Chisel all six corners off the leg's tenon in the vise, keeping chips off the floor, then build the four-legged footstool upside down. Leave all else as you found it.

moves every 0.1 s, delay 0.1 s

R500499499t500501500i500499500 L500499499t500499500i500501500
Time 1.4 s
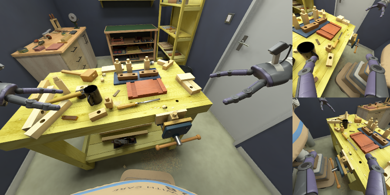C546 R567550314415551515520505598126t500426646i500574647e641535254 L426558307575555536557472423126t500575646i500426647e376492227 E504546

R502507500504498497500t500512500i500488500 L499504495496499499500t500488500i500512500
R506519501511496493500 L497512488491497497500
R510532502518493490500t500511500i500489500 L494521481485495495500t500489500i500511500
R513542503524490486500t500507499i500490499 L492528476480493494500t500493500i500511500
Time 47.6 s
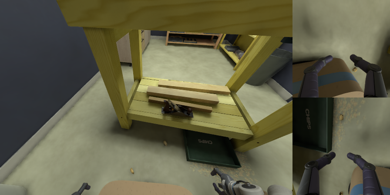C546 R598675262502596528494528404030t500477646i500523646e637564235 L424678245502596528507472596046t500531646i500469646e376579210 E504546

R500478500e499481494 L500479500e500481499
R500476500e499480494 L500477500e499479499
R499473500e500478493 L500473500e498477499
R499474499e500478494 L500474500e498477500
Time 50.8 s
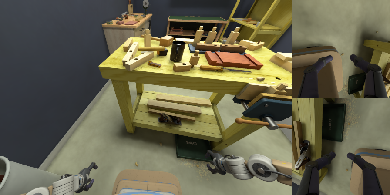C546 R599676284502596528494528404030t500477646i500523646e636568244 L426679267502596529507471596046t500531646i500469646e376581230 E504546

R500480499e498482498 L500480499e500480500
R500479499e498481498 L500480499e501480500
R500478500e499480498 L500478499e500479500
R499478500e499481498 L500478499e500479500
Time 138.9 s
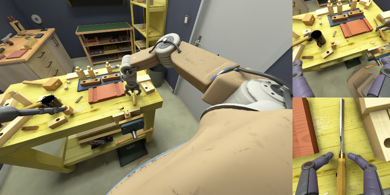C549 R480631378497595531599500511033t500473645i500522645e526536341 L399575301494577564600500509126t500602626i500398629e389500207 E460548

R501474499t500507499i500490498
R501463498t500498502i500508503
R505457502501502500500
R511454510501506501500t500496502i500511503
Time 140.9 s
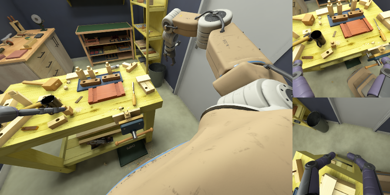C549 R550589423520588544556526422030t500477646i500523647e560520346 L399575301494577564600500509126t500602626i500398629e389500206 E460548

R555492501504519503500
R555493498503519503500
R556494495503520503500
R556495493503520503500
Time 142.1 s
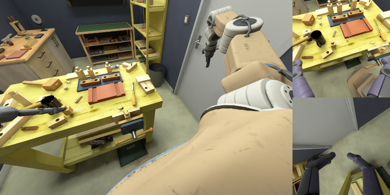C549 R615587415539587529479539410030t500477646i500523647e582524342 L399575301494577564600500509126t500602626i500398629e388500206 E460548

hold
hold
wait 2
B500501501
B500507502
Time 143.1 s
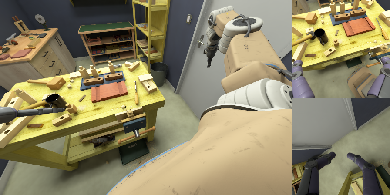C549 R616588414540587528478538410030t500477646i500523647e580523341 L398575300494577564600501509126t500602626i500398629e386500204 E460548

B502559519
B502564520
B502565521
B502563520
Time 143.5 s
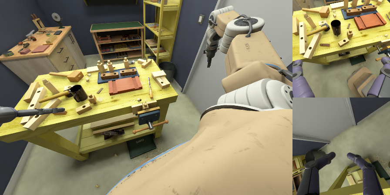C549 R616587414540587528478539411030t500477646i500523647e582523342 L399575301494577564600500509126t500602626i500398629e388500206 E460548

B501557519
B501549516
B501539513
B501527508
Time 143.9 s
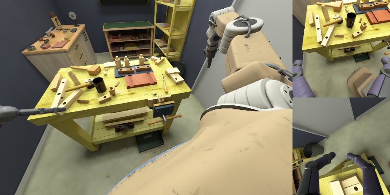C549 R617587414540587528478539411030t500477646i500523647e583524343 L400575301494577564600500509126t500602626i500398629e390500207 E460548

B500514504
B503503505
B509497512
B516496522
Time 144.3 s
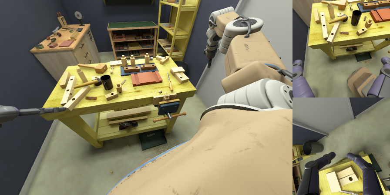C548 R617587415540587529478539411030t500477646i500523647e583524343 L400575302494577564600500509126t500602626i500398629e389500208 E460548

B524495533
B530493542
B536492550
B539492554
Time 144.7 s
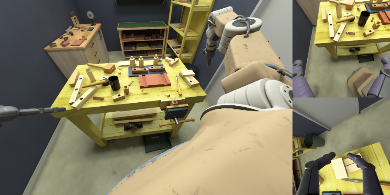C549 R616587415540587529478539411030t500477646i500523647e581524343 L398575302494577564600500509126t500602626i500398629e388500207 E460548

B542492557
B543492558
B541492556
B538493553
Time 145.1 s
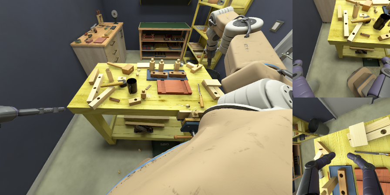C549 R616587414540587528478539411030t500477646i500523647e582524342 L399575301494577564600500509126t500602626i500398629e388500206 E460548

B534493547
B528494538
B521496529
B513497519
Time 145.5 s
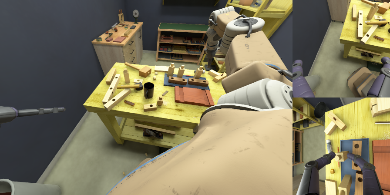C549 R617587414540587528478539411030t500477646i500523647e583524341 L399575301494577564600500509126t500602626i500398629e389500205 E460548

B506499508
hold
hold
hold
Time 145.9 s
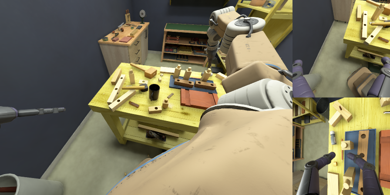C549 R617587414540587528478539411030t500477646i500523647e583524341 L399575301494577564600500509126t500602626i500398629e389500205 E460548

hold
hold
hold
hold
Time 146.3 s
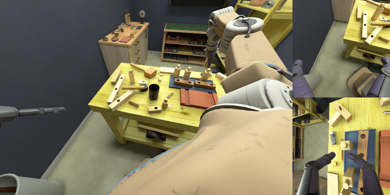C549 R617587414540587528478539411030t500477646i500523647e582524342 L399575301494577564600500509126t500602626i500398629e388500206 E460548

R498512485496502498500t500494500i500505500
R496527474493504496500t500487500i500513500
R495534471492504496500
R495536472492503496500
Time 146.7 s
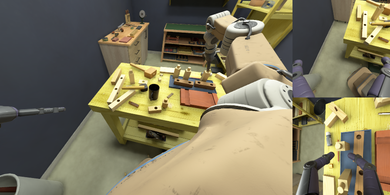C549 R616593410543587523477535409039t500471646i500527647e585526341 L399575301494577564600500509126t500602626i500398629e388500206 E460548

R496538478494503497500
R497537484496502498500
R498524490498501499500
hold
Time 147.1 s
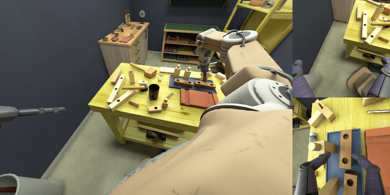C549 R615610401549586513474528408055t500464646i500536647e585533342 L399575301494577564600500509126t500602626i500398629e388500206 E460548

R499498498
hold
R499499498i500499500
R496507500
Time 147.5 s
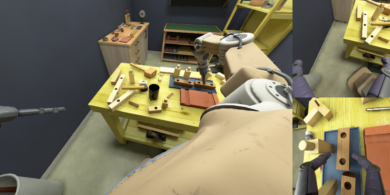C549 R614612400549586512474528408055t500464646i500536647e585534342 L399575301494577564600500509126t500602626i500398629e388500206 E460548

R493516501
R494518500
R497517499
R499516498
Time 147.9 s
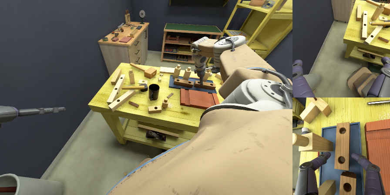C549 R612618401549586512474528407055t500464646i500535647e582538343 L399575301494577564600500509126t500602626i500398629e388500206 E460548

R500514498
R500508497500500500500
hold
hold
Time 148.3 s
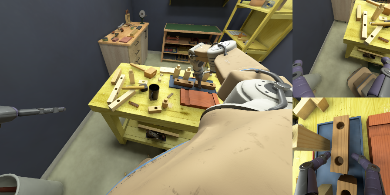C549 R612625401549586512474528407055t500464646i500535647e579542344 L399575301494577564600500509126t500602626i500398629e388500206 E460548

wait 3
R499498497
R497497496
hold
hold
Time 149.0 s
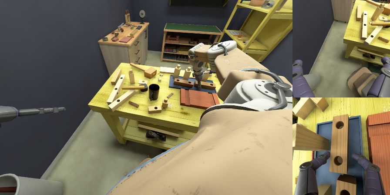C549 R612625401549586512474528407055t500464646i500535647e579541344 L399575301494577564600500509126t500602626i500398629e388500206 E460548

Rt500501500
hold
Rt500505500i500495500 L499498499
Rt500505500 L495495501503496495500
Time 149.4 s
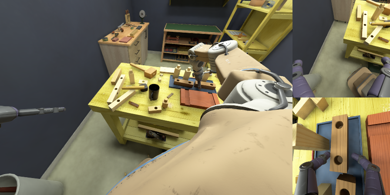C549 R612625401549586512474528407055t500464646i500535647e580541343 L399575301494577564600500509126t500602626i500398629e388500206 E460548

Rt500505500i500495500 L490490505506491490500
Rt500499500i500495500 L485485508509487485500
Ri500495500 L482482511511484482500
Ri500494500 L479480512512482480500
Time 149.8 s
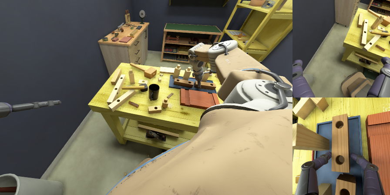C549 R611625401549586512474528407046t500468646i500530647e580541343 L395571304496572569597486520126t500602626i500398629e386503203 E460548

Rt500511498i500488497 L479479513513481480500
Rt500522494i500474490 L480480512513482481500
R500497498t500531489i500463482 L480480512512482480500
R500492497i500463482 L480480512512482480500
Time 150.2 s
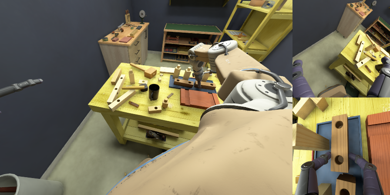C549 R612625401549586512474528407041t500469646i500526647e580541344 L387563310496560580580454539126t500602626i500398629e382508199 E460548

R499485497t500529490i500461481 L480480512513482480500
R497470498501500501500t500528490 L480480512513482481500
R493455498501499503500 L480480512513482480500e500505508
R480453497502497507500 L481479513513482480500e501504510
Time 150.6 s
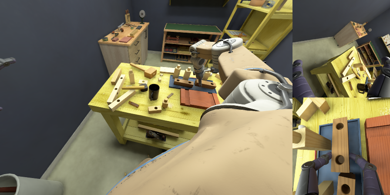C549 R611619401548587513474528408039t500471645i500526646e582537343 L378555316489548587551427546126t500602626i500398629e381513199 E460548

R466459496504494511500e519477490 L481479512512482481500e501506512
R455466496504489511500e516477489 L481480513512481481500
R450473494503484509500e510479492 L481480513512481480500
R448478492501481505500e503482495 L480480513512482480500
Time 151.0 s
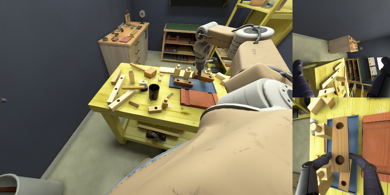C549 R598602401534591521479529407039t500471645i500526646e592527338 L369546323477536590514410540126t500602626i500398629e381515203 E460548

R447481492501479503500e497485499 L481480512512482481500
R445482491501478502500e494488501 L484484510510485484500
R445483489501477502500e492488502 L489487507508489488500
R447484487501477501500 L494492502505493494500
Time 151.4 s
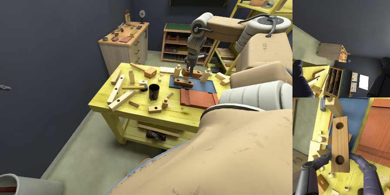C549 R575594398521592532506531405039t500471645i500526646e593521336 L361538329464530588480405524126t500602626i500398629e383516209 E460548

R446483486501477501500
R446484485501478501500 L500498498
R447485484501478501500
R448485482502478501500
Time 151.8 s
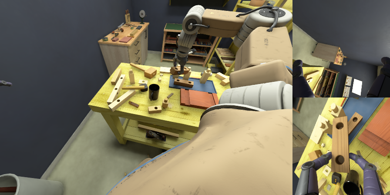C549 R552587393508592539536534413039t500471645i500526646e589517337 L359537330460528587473405518126t500602626i500398629e384516211 E460548

R449485480502478501500
R449484478502478500500e479483503
R450485478502478500500
R450485476502478500500
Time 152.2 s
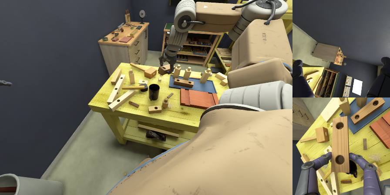C549 R530581386495590543562536430039t500471645i500526646e582511338 L359537330460528587473405519126t500602626i500398629e384516211 E460548

R450485475502478500500
R453486474502478500500
R453486472502478499500
R454486471502478499500e472486499
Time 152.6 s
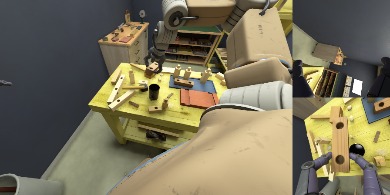C549 R509576376481589542581538455039t500471645i500526646e573506339 L360537330460528587473405519126t500602626i500398629e384516211 E460548

R453486469503478500500e473486498
R454486468503477500500e473488497
R456487467503477499500e472490497
R457487466503478499500e472491496
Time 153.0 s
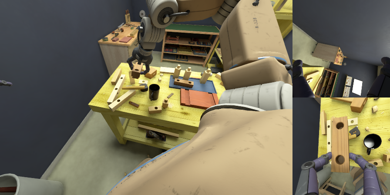C549 R489571364470588537592537486039t500471645i500526646e562500338 L360537330460528587473405519126t500602626i500398629e384516211 E460548

R457487465503478500500e471491494
R459488464503477500500e472492493
R460487463503477500500
R462488462504477500500
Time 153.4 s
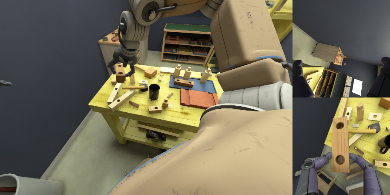C549 R470566349460587529592536518039t500471645i500526646e550495336 L360537330460528587473405519126t500602626i500398629e384516211 E460548

R462488460504476500500
R463489460503477500500
R464489459503477500500
R465489457504476500500e472495485
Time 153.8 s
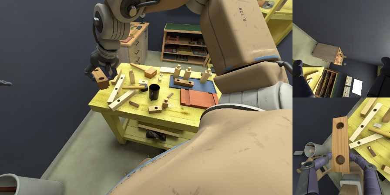C549 R453562332453586519580533550039t500471645i500526646e538493331 L360537330460528587473405518126t500602626i500398629e384516212 E460548

R467490457504476500500e473495483
R469490457504476501500e473497483
R469490456504475501500
R476491464503480501500
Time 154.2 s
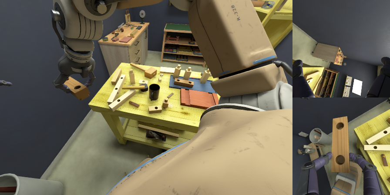C549 R438558313449586506557529577039t500471645i500526646e527490324 L360537330460528587473405518126t500602626i500398629e384516212 E460548

R482493473502485501500
R492495486501492501500
R499497495
hold
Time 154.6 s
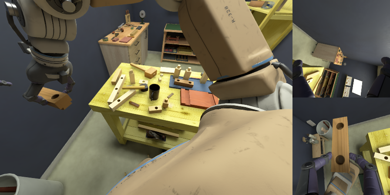C549 R429556302449586497538526589039t500471645i500526646e520490319 L360537330460528587473405518126t500602626i500398629e385516212 E460548

hold
R502499500
hold
R502499500
R503500501
